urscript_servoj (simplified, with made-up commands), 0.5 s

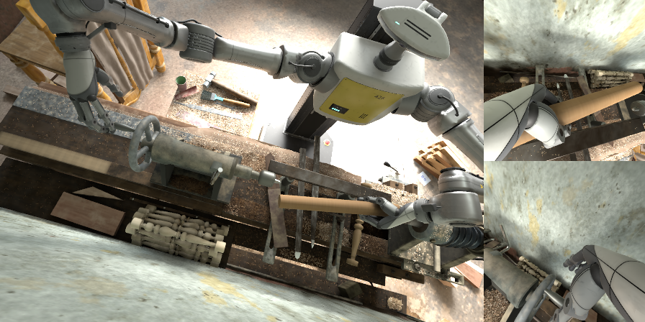R joints 58 91 0 53 97 -107 -17, 491 -724 1144, 4 27 -96, 98 17 9, 97, tips 10 -4 134, 25 110 136, 7 109 135, -11 109 131. L joints 82 63 -52 126 107 -70 111, 507 29 1015, -47 -68 -56, -76 -1 65, 0, tips 18 -47 129, 24 -65 133, 6 -62 132, -11 -64 131. Torso joints 549. Camera 729 -383 1717, -33 2 -95, -25 96 11
right: servoj([1.0156, 1.5921, -0.0046, 0.9174, 1.6855, -1.8632, -0.3049])
right: rq_move(16)
right: set_thumb([0.010, -0.004, 0.134])
right: set_index([0.025, 0.110, 0.136])
right: set_middle([0.007, 0.109, 0.135])
right: set_ring([-0.011, 0.109, 0.131])
left: servoj([1.4328, 1.1018, -0.9016, 2.1937, 1.8706, -1.2151, 1.9311])
left: rq_move(254)
left: set_thumb([0.018, -0.047, 0.129])
left: set_index([0.024, -0.065, 0.133])
left: set_middle([0.006, -0.062, 0.132])
left: set_ring([-0.011, -0.064, 0.131])
set_torso([0.549])

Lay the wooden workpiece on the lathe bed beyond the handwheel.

right: servoj([0.5067, 1.6331, 0.4959, 1.2916, 1.8274, -1.6784, -0.1682])
right: rq_move(12)
right: set_thumb([0.010, -0.007, 0.133])
right: set_index([0.025, 0.108, 0.135])
right: set_middle([0.007, 0.107, 0.136])
left: servoj([1.6293, 1.0001, -0.8562, 2.0420, 2.0053, -1.2478, 2.1247])
left: rq_move(255)
left: set_thumb([0.017, -0.058, 0.126])
left: set_index([0.022, -0.049, 0.128])
left: set_middle([0.006, -0.060, 0.132])
left: set_ring([-0.011, -0.063, 0.131])
